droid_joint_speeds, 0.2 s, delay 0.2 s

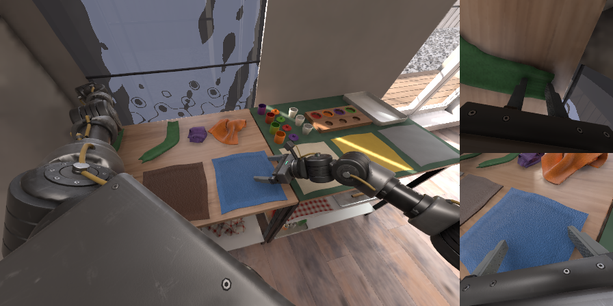R joints 71 10 -89 86 -36 0 67, 510 148 764, 0 79 -62, 100 0 0, 110. L joints 49 59 38 18 24 -88 48, 315 883 737, 0 0 -100, 66 75 0, 33. Torso joints 602. Base. Head 34 49. Camera 115 45 1295, 54 37 -75, 56 -83 0

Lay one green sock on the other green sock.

[0.00, 0.00, 0.00, 0.00, 0.00, 0.00, 0.00, 0.00, -0.01, -0.01, 0.01, 0.02, 0.03, -0.01, -0.03, 0.72, 0.000, 0.000, 0.000, 0.00, 0.00, 0.00]
